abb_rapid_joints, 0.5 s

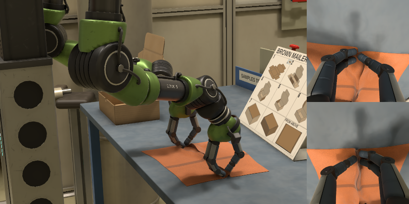R joints -26 -18 93 -25 -42 -140, 373 -115 14, 0 0 -100, -100 1 0, 4, tips 0 -10 141, 12 11 143, -12 10 143. L joints -20 -19 94 -19 -39 -150, 375 141 14, 0 0 -100, 100 -2 0, 2, tips 0 8 141, 12 -11 143, -12 -10 143. Torso joints 784. Base. Camera -264 -1239 536, 35 90 -25, 93 -37 -4
T_ROB_R: MoveAbsJ [-25.7,-17.5,93.5,-25.2,-41.8,-139.9], vmax, fine, tool0;
T_ROB_R: g_MoveTo 3.5;
T_ROB_R: Set_thumb [0.0,-10.0,140.8];
T_ROB_R: Set_index [11.5,10.8,142.8];
T_ROB_R: Set_middle [-11.5,10.5,143.1];
T_ROB_L: MoveAbsJ [-19.6,-18.8,94.5,-19.2,-38.8,-150.5], vmax, fine, tool0;
T_ROB_L: g_MoveTo 1.7;
T_ROB_L: Set_thumb [0.0,8.4,140.6];
T_ROB_L: Set_index [11.5,-10.7,142.9];
T_ROB_L: Set_middle [-11.5,-10.2,143.1];
Set_torso [783.7];
Set_base [0.0,0.0,0.0];

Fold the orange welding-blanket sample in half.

T_ROB_R: MoveAbsJ [-25.6,-17.4,93.4,-25.1,-41.9,-140.0], vmax, fine, tool0;
T_ROB_R: g_MoveTo 40.6;
T_ROB_R: Set_thumb [0.0,-28.2,145.6];
T_ROB_R: Set_index [11.5,31.5,147.3];
T_ROB_R: Set_middle [-11.5,31.3,147.5];
T_ROB_L: MoveAbsJ [-19.6,-18.7,94.5,-19.1,-38.9,-150.6], vmax, fine, tool0;
T_ROB_L: g_MoveTo 11.3;
T_ROB_L: Set_thumb [0.0,14.2,144.3];
T_ROB_L: Set_index [11.5,-13.9,145.4];
T_ROB_L: Set_middle [-11.5,-13.2,145.1];
